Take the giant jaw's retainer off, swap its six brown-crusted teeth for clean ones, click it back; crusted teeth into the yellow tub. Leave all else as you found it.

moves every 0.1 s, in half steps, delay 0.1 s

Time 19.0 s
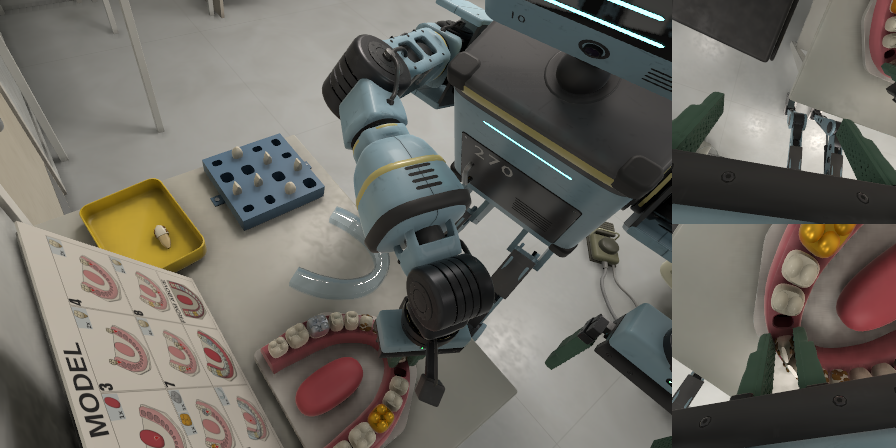C552 R549648304500600500401500489017e526581377 L593608281501600500431500572110e667571274

R500492500
R500478500
R498458500
R498438501
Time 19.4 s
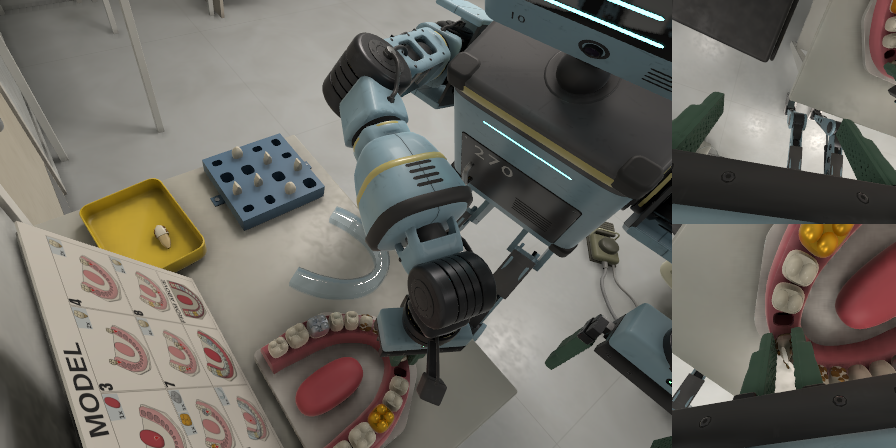C552 R549646304500600500401500489016e526580377 L593608281501600500431500572110e667571274

R483436510500498500500
R456450529501494502500
R432468543503490503500
R418480552504488501500
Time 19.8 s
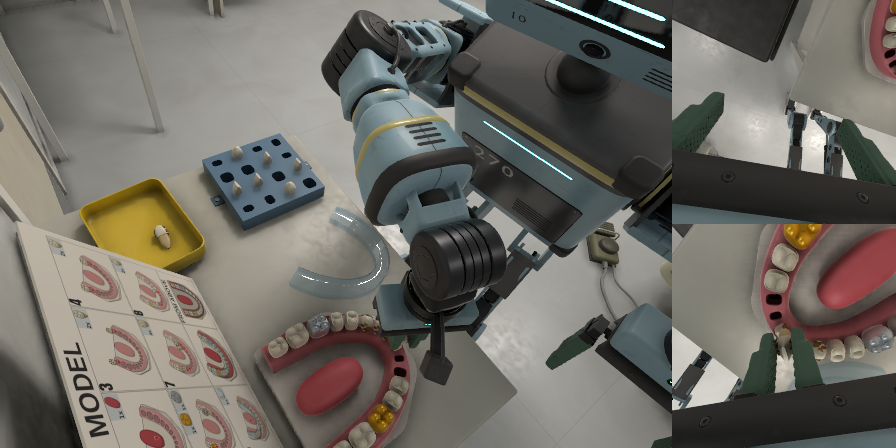C552 R545634307499600500401499487016e524574381 L593608281501600500431500572110e667571274

R413490555504488501500
R413494555503486503500
R413498555503486503500e457492560
R413500555503486503500
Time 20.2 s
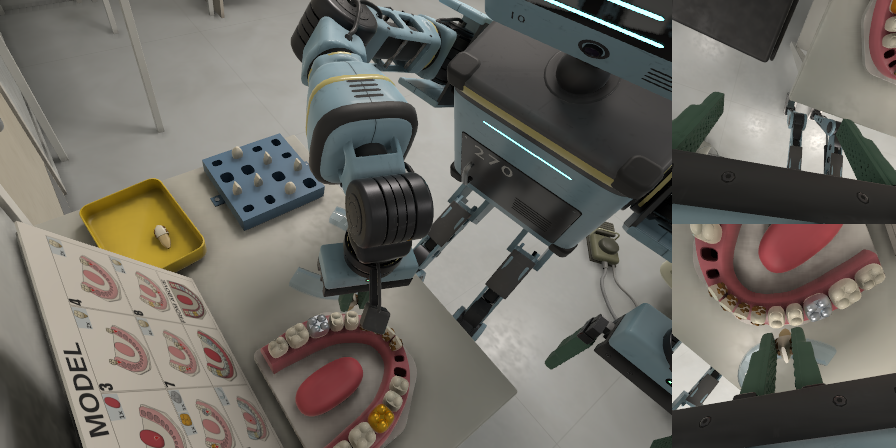C552 R526630319498600502403499477016e512572393 L593608281501600500431500572110e667571274

R410500557503486503500
R413502555503484503500
R413504555503484505500
R413506555503484505500
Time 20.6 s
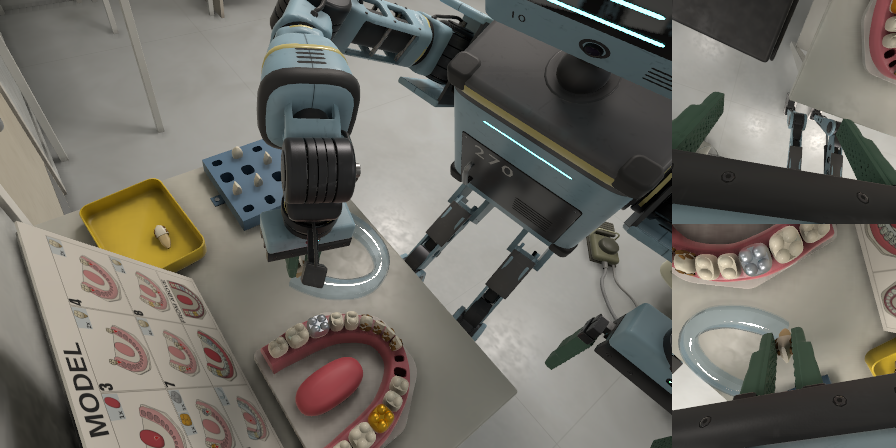C552 R506630331496600504406497466016e503572406 L593608281501600500431500572110e667571274

R413506555503484503500
R410508557503486503500
R413508555503486505500e483506547
R413510555503484505500e486504542
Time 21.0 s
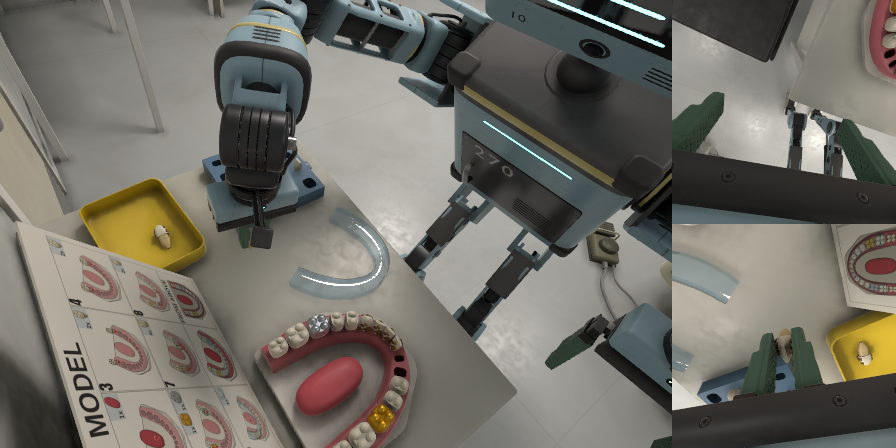C552 R487632343493600505411496455016e497575417 L593608281501600500431500572110e667571274

R411510555503484505500
R413512555503486505500
R413516555503486505500
R413518553501486504500
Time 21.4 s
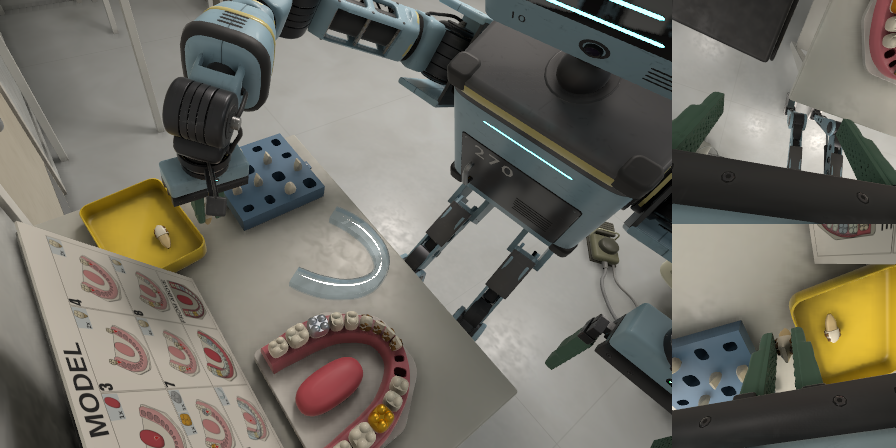C552 R467634355489599506417494445016e494577427 L593608281501600500431500572110e667571274

R415520554501486502500
R415524554501488502500
R422532549501490504500
R437540540501490504500
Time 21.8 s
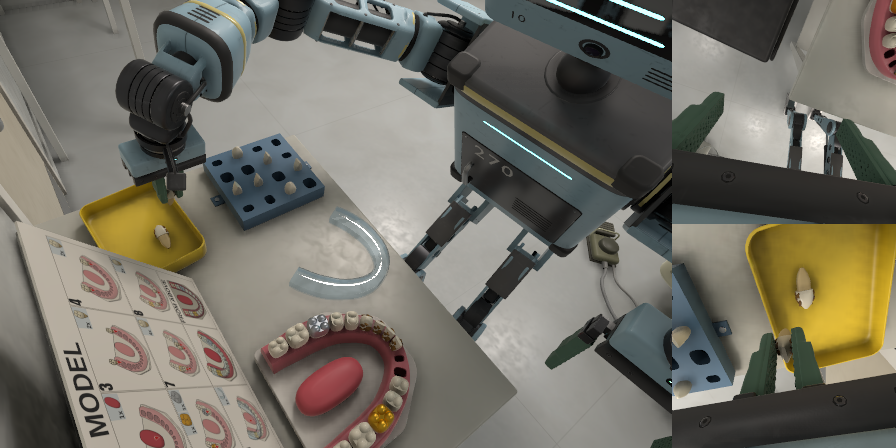C552 R448639367486599506423493436016e492582432 L593608281501600500431500572110e667571274

R459546525
R483548510e498514500
R498538501500498502500e498510501
hold
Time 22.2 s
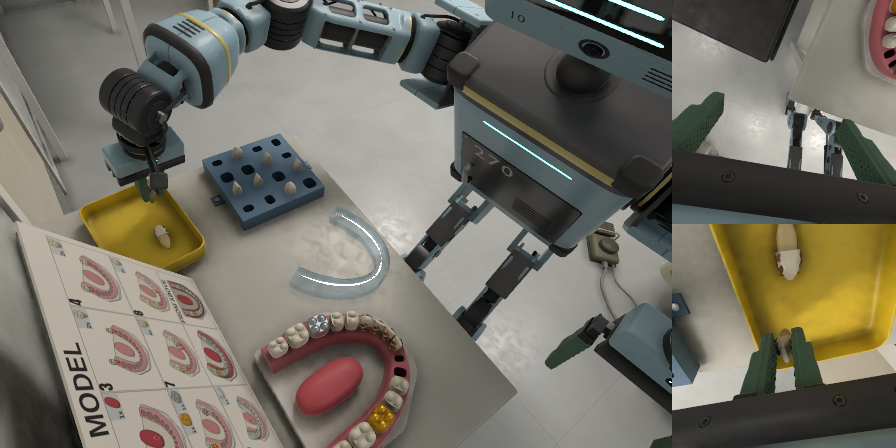C552 R439648373484599505426492433016e491587434 L593608281501600500431501572110e667571274

R500502500500500500500
hold
hold
R500500500500500500516
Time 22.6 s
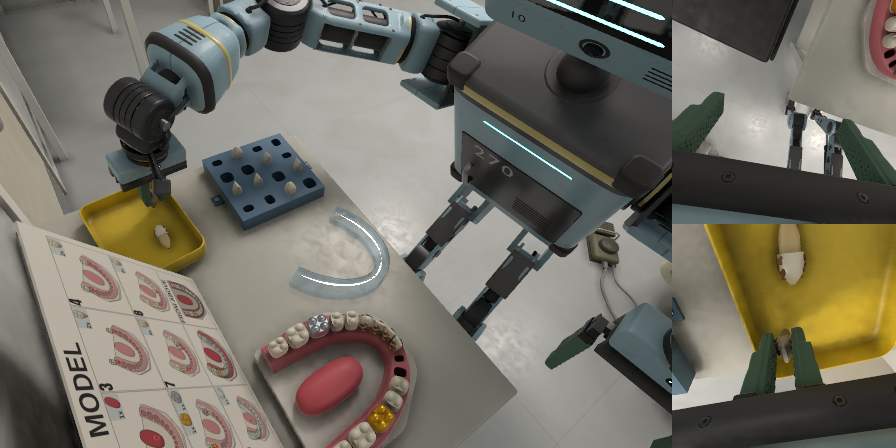C552 R439650373484599505427492432016e490588434 L593608281501600500431500572110e667571274

hold
hold
hold
R500486498
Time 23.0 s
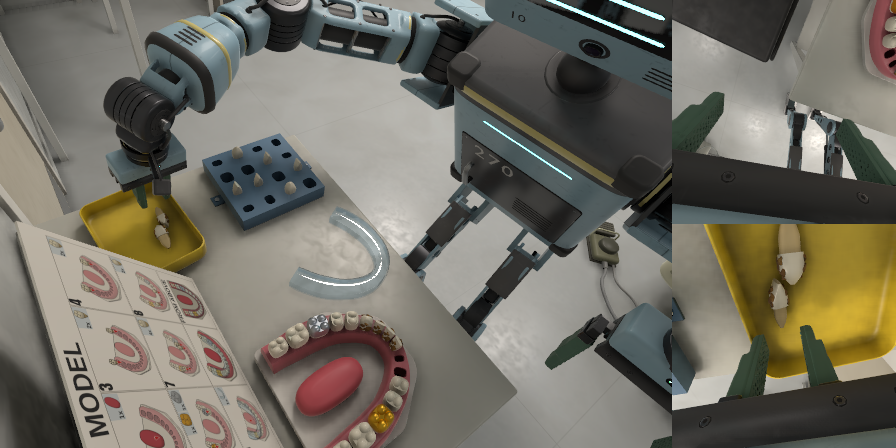C552 R439650373484599505427492432032e490588434 L593608281501600500431500572110e667571274

R500462498
R510446511500502498500
R528446531499504496500
R547460552497506493500
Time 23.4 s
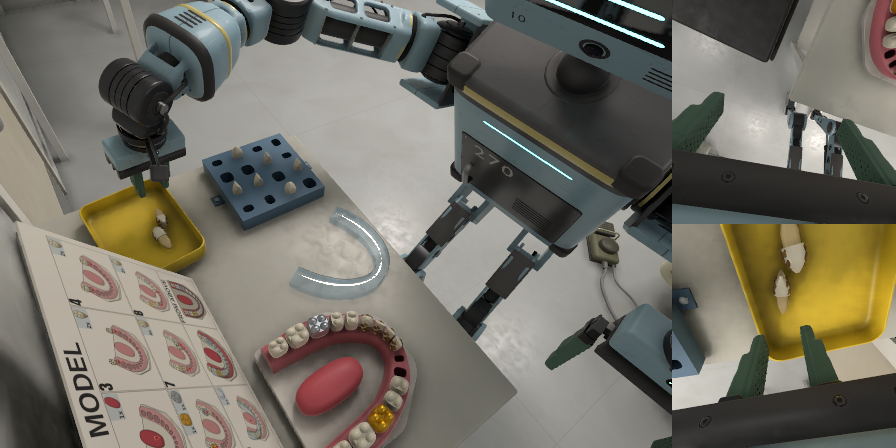C552 R440642375485599505426492433032e491585435 L593608281501600500431500572110e667571274

R563482571496508491500
R571500581496510489500e511500610
R575510584496510489500e516508607
R575514582496508489500e522516606
